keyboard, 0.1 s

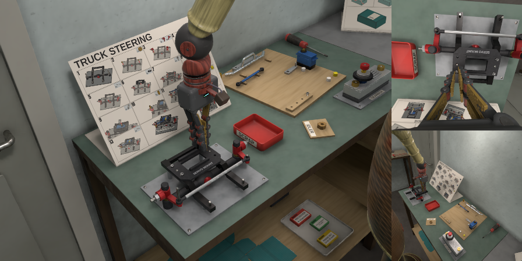R -31 664 819, 0 100 0, -71 0 -70, 8. Base. Camera 1621, -4 61 79, 100 7 0

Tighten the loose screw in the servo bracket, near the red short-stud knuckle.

> d1 w1 e10 x3
